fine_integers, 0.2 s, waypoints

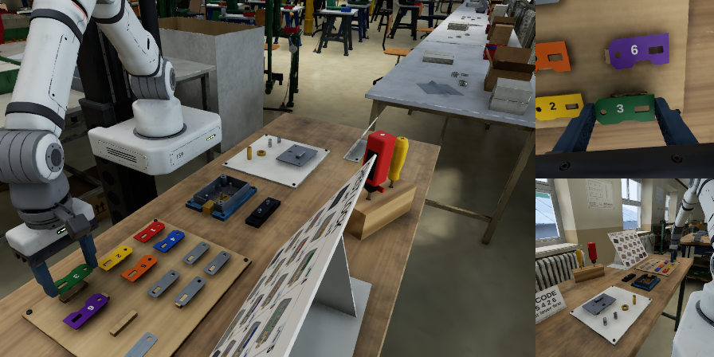R 361 -524 42, 1 -1 -100, -1 -100 1, 64. Base. Camera 843 -729 490, -40 75 -52, 87 48 2
36060,-52362,4168,31331,-145,79,6409,0,0,0

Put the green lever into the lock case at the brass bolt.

36762,-47135,6179,31356,-133,58,5629,0,0,0
